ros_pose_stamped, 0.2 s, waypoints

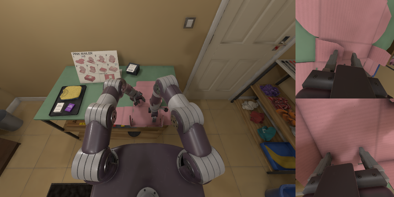R 453 -50 755, 0 0 -100, 100 0 0, 89. L 586 56 782, 14 -41 -90, 1 -91 42, 44. Base. Head 0 54. Camera 36 1 1612, 57 0 -82, 0 -100 0
right_pose: {position: {x: 0.4535, y: -0.0505, z: 0.7549}, orientation: {x: 0.706, y: 0.708, z: 0.000, w: 0.001}}
right_gripper: {position: 0.0887}
left_pose: {position: {x: 0.5855, y: 0.0556, z: 0.7819}, orientation: {x: 0.975, y: 0.021, z: 0.065, w: 0.213}}
left_gripper: {position: 0.0444}
base: {forward: 0.0000, left: 0.0000, turn_left: 0.000}
head: {pan: 0.000, tilt: 0.950}

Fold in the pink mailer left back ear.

right_pose: {position: {x: 0.4548, y: -0.0515, z: 0.7503}, orientation: {x: 0.706, y: 0.708, z: 0.004, w: 0.006}}
right_gripper: {position: 0.0885}
left_pose: {position: {x: 0.5865, y: 0.0718, z: 0.8184}, orientation: {x: 0.969, y: 0.023, z: 0.064, w: 0.237}}
